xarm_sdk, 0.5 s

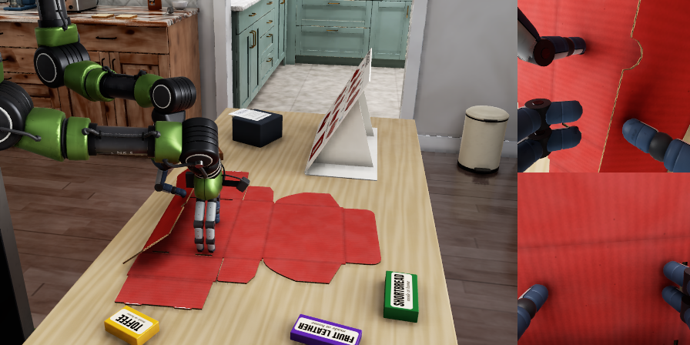R 484 -48 18, 1 -1 -100, -1 -100 1, 101, tips 0 -58 145, 12 60 146, -12 59 146. L 426 62 49, 43 3 -90, -90 -6 -43, 31, tips 0 23 128, 12 -25 130, -12 -25 130. Base. Camera 669 -1037 600, -8 91 -41, 100 9 0
right.set_servo_cartesian([483.8, -47.6, 17.8, 179.6, -0.7, -0.8])
right.set_gripper_position(679)
right.move_thumb(0.0, -58.5, 145.0)
right.move_index(11.5, 59.5, 146.2)
right.move_middle(-11.5, 59.1, 145.9)
left.set_servo_cartesian([426.4, 61.8, 49.4, -154.6, 0.0, -86.4])
left.set_gripper_position(206)
left.move_thumb(0.0, 23.1, 128.2)
left.move_index(11.5, -24.6, 130.2)
left.move_middle(-11.5, -24.6, 130.2)
base.move(0.0, 0.0, 0.0)

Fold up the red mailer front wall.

right.set_servo_cartesian([477.4, -49.3, 3.9, 179.0, 0.2, -0.2])
right.set_gripper_position(654)
right.move_thumb(0.0, -56.7, 145.4)
right.move_index(11.5, 56.1, 146.5)
right.move_middle(-11.5, 56.1, 146.4)
left.set_servo_cartesian([430.4, 59.8, 41.0, -153.9, 0.1, -86.0])
left.set_gripper_position(307)
left.move_thumb(0.0, 38.2, 135.8)
left.move_index(11.5, -24.1, 130.0)
left.move_middle(-11.5, -24.1, 130.0)
base.move(0.1, 0.0, 0.0)
